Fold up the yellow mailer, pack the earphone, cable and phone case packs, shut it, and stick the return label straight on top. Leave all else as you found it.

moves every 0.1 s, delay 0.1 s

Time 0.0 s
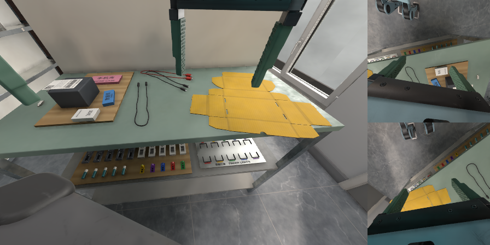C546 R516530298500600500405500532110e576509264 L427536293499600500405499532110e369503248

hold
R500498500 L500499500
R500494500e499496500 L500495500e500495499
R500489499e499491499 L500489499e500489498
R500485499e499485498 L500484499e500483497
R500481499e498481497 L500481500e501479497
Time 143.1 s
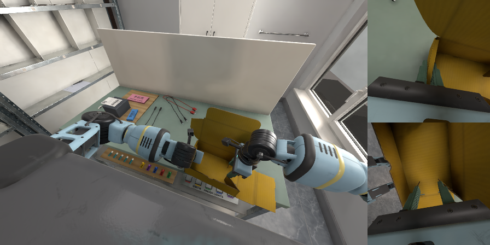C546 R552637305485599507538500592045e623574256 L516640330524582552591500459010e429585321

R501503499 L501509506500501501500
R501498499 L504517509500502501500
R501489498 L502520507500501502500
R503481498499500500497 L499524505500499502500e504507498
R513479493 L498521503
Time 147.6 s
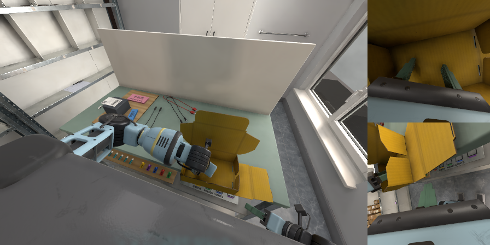C546 R565652275452563561569570482000e638583190 L529647314525592529577499436065e442588321

hold
hold
hold
R501499501
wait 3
R504516509 L499509500
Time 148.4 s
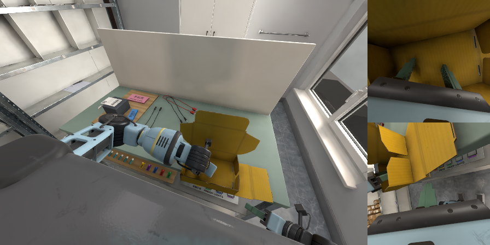C546 R565652275452563561570570482000e638583190 L528647314525592529577499436065e442588321

R507530517501501500500e489525506
R507522520e490522505 L499510500
R506505516e496509505
R507488510
R507478503
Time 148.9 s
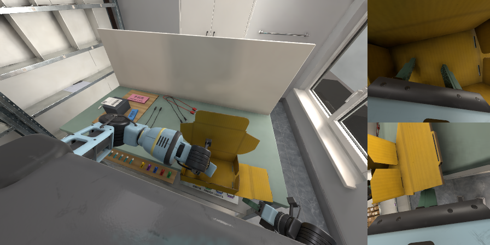C546 R568659283453563562569570482000e635591194 L529647314525592529577499436065e442588321

R504472501499500500500
R500468502498499500500
R494466505496496499500
R488468506493494498500
R483476507491493496500
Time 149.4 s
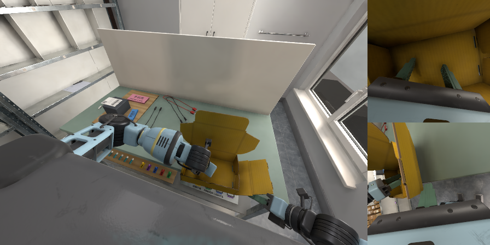C546 R568643284452566557571568482000e639582195 L529647314525592529577499436066e442588321

R482486506490493494500
R483493506489493494500e497510533
R485496505490493495500
R491499503494496497500
R496500502
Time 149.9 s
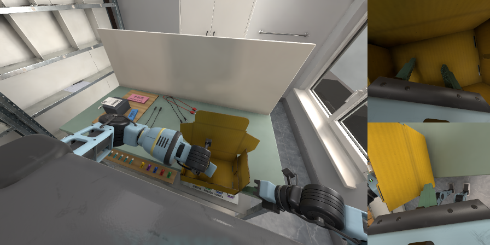C546 R559637286453580537580557480000e638585210 L529647314525592529577499436066e442588321

hold
hold
R514489507501501498500
R526477513502502495500
R526471520502502494500
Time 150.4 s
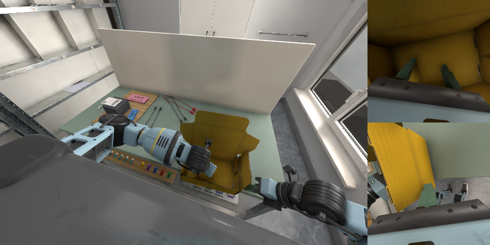C546 R563634288456581538581554479000e639585211 L529647314525592529577499436066e442588321

R520471524502502493506
R510475526502502491500
R500481526502502491516
R491490523501502491500
R485498518500502490524
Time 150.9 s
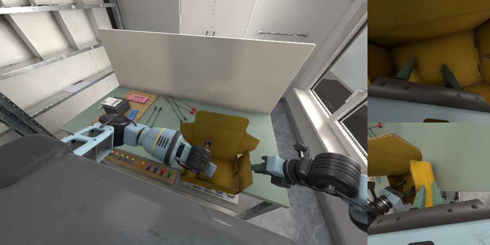C546 R567621302471586543589541478018e637582224 L529647314525592529577499436066e442588321

R482505514500502489500e484510538
R482510512501502489529e483510533
R487517509503501493500
R492521508505501497513
R498525506506502501500
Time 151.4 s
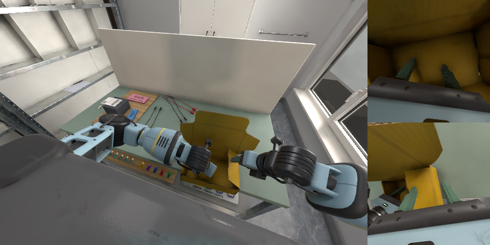C546 R559627308485587547593528477067e630588237 L529647314525592529577499436066e442588321

R500525506507502503492
R500522506506502499500
R498519506504503494492
R498517506503502488500
R500516505501501485492
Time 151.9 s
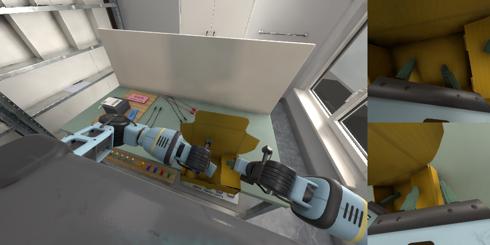C546 R558637310490583555593527476054e627595235 L529647314525592529577499436066e442588321

R502514503499501486500
R503511502499501488492
R503510501500500489500
R503509500499500489492e492502512
R504506500498500491500e494500511
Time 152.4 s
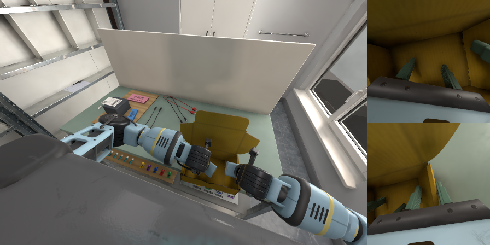C546 R559643311511582556597504476033e620599242 L529647314525592529577499436066e442588321

R504503500498500494492e496499507
R504501500500500499500
R505500499501501503492
R506499499500501502500
R505498499499501499492
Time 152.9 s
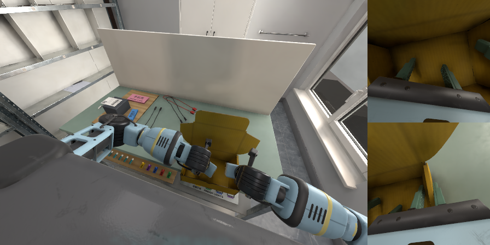C546 R560643311512582556597502476021e620598242 L529647314526592529577499436066e442588321

R504498500
R502498500499500499493
R502499501
R501499501500501499495
hold
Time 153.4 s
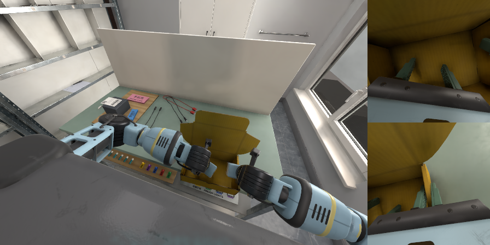C546 R561643310513582556597501476010e621598242 L529647314525592529577499436066e442588321

R499499501500500499497
R499501501
R500509501500500500500
R500517501
R500523501
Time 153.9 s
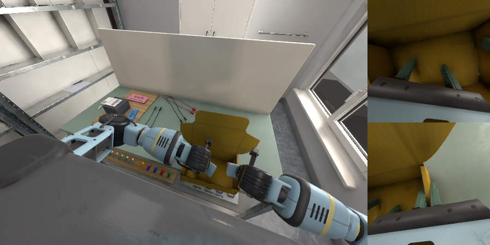C546 R561643311514582556597500476010e621598243 L529647315526592529577499436066e442588321

R500527501499500500507e498506498
R500526500
R500520500
R500510502
R500501502
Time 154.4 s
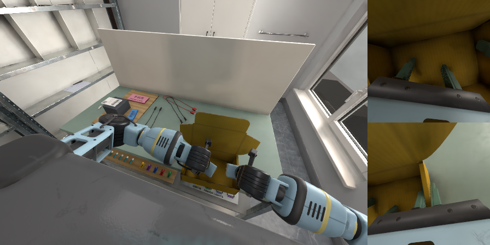C546 R561646310513584553597500476010e621598243 L529647314526592529577499436066e442588321

R500500502
hold
hold
L499496500
R500500502 L499482500499498502503
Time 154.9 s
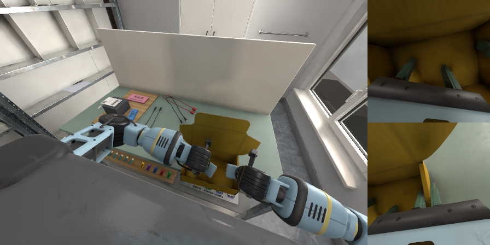C546 R561645310513583554597500476010e620598242 L528646314525592529577499436066e442588321

L500463501498494501500e506481507
R501500501 L498454501496489502500e508477508
R502493509500501500500 L490455502495487502500e501479507
R503485518499503500500 L480461504494487502500
R504489528499503501500 L467475507494488502500
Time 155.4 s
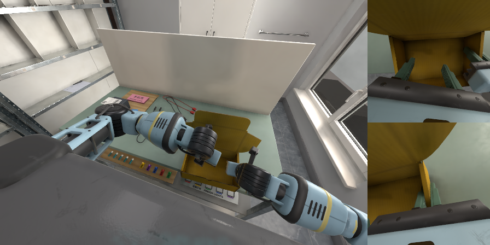C546 R562642313515582555597500475010e620597243 L525626314518595527586498449069e443579324

R506496535499502501500 L456486509494487502504
R506500536499502501500 L452494509494487502500
R507500536499503501500 L452495509494487501500
R507501536499503501500e488493519 L452496510494487501500
R506500535 L452496512494487502503
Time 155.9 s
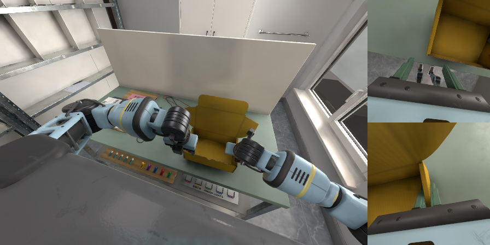C546 R565640332517584552595500470010e615594252 L501618319510598519596495472073e423575323

R504500521500501500500 L454496516494488502500
R501501506 L457498521494488502500e462487486
L461499528494487502500
L465500534495487502503
L467500537495487502500
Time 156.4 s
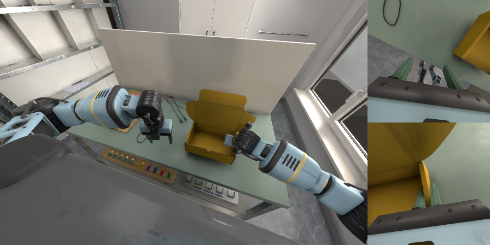C546 R566640340518584552595500468010e611592258 L477616331504599510600496497079e400569315

R500501499500500501500 L468501537494487502500
R500501499 L468501537494487502500
L470501534495488502500
R500501500 L482500520498493501500
L494500507
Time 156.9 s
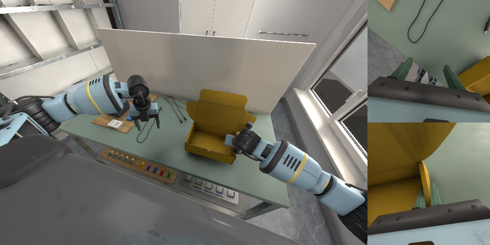C546 R567640340517584552595500468010e612592257 L460616350500600500598500520079e394566311

L500501500
L500501499500500500500
hold
hold
hold
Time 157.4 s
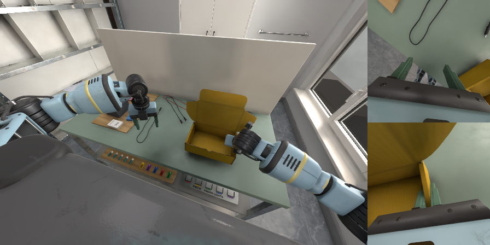C546 R567640340517584552595500468010e612592257 L460616350500600500598500521079e394566311

R500501499
hold
R499501500
R499501500
hold
hold
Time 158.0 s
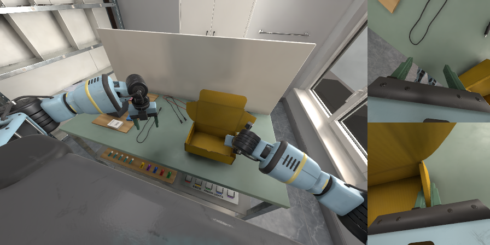C546 R566641340517584552595500468010e612593257 L460617350500600500598500521079e394566311

B500501500
B499503498
B499505496
B498508495
B498511493
B497514491
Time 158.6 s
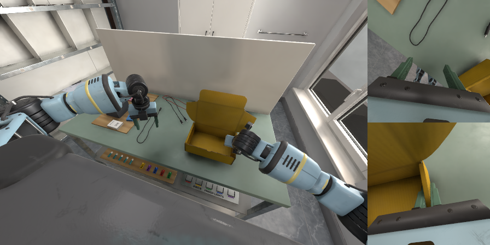C546 R566641340517584552595500468010e611593257 L460616350500600500598500521079e393566311

B497517489
B496520488
B496522486
B495524484
B495526483
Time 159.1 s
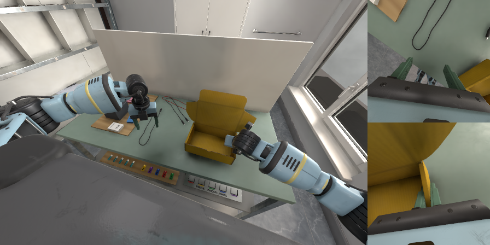C546 R566641340517584552595500468010e611593257 L460617350500600500598500521079e394566311

B495528482
B495530481
B494532479
B493533478
L500500500 B493535477
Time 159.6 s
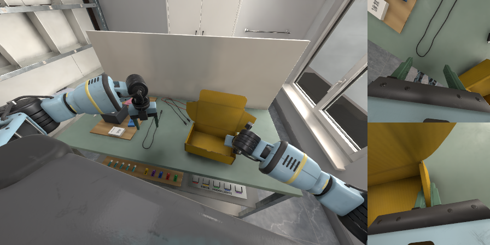C546 R566641340517584552595500468010e610593256 L460617350500600500598500521079e392566312

B494536477
B494537476
B493538475
B493538475
B493539475
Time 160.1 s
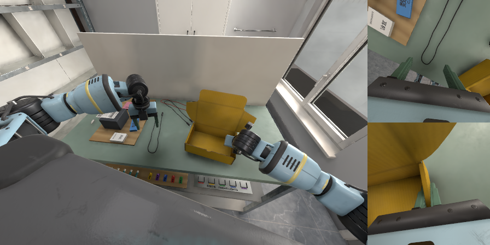C546 R566641340517584552595500468010e610593256 L460617350500600500598500521079e392566312

B493539475
B492539475
B492540475
B493539475
B494538475
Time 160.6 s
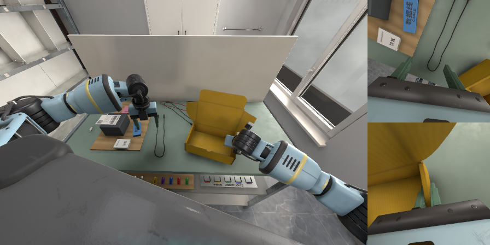C546 R566641340517584552595500468010e611593257 L460617350500600500598500521079e394566311

B494537476
B493536476
B493535477
B494533479
B494532480
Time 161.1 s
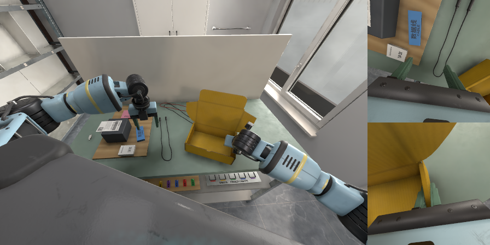C546 R566641340517584552595500468010e612593257 L460617350500600500598500521079e394566311

B494530480
B495528481
B495526483
B495524485
B496521486
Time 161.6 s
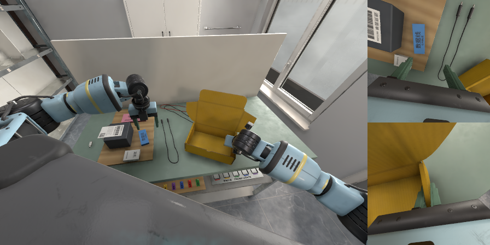C546 R566641340517584552595500468010e611593257 L460617350500600500598500521079e393566312

B497519488
B497517490
B497514491
B498510493
B498508495
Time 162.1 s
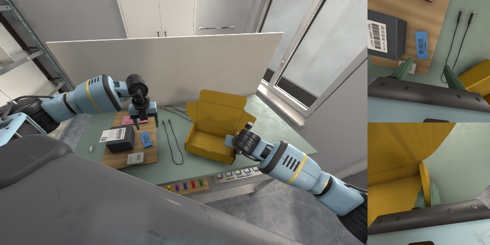C546 R566641340517584552595500468010e612593257 L460617350500600500598500521079e394566311

B499505496
B500503498
hold
hold
hold
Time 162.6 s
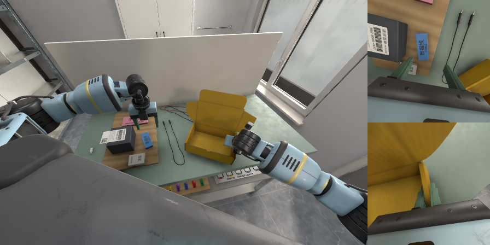C546 R566641340517584552595500468010e612593257 L460617350500600500598500521079e394566311

hold
hold
R500508500500500501500 L491507482500500500508
R500516500499500502500 L482514465500500500514
R500516499 L477516457
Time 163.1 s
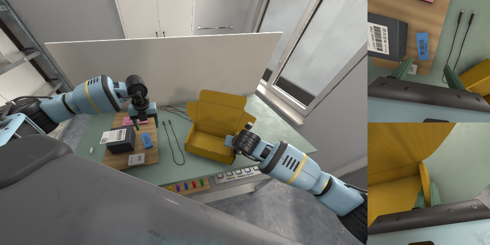C546 R566642340517584552595500468010e611593257 L459618347500600500598500521086e391566309

R499511500500500500521 L478515458500500500507
R500507500 L479516459
R500505500 L481515462
R500489500 L488509477
R500472500502499500500 L496502493
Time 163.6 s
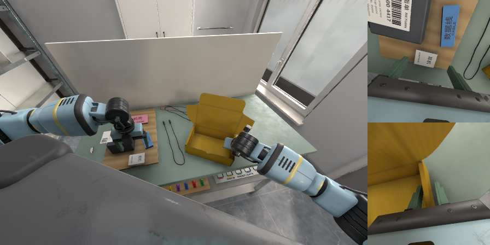C546 R566646340516585550595501468031e611595257 L447627325500600500598500521100e377564295

R500466500502492500500
R500473497502485501500
R501477497502482501500
R503478496501481501503
R505478496501481501500 L500500500
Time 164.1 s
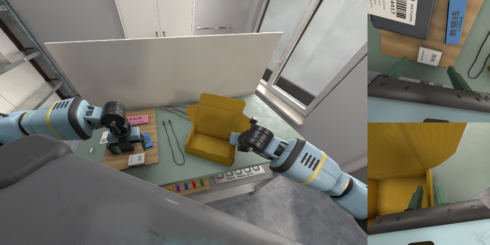C546 R566631339503584555599503490031e620587253 L446627323500600500598500521100e375563294

R508479495501481502500
R510480495501482502500e520482485
R512481495502482501500e519481485
R512482495502481501500e516484485
R512481495501481502503
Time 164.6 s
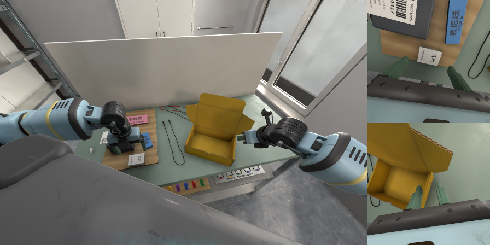C546 R571620336484582555598505522034e628579246 L446627323500600500598500521100e375563293

R512481495501482502500
R512482495501482501500
R513481496501481501500
R512482498501481501500
R512482503502481501500
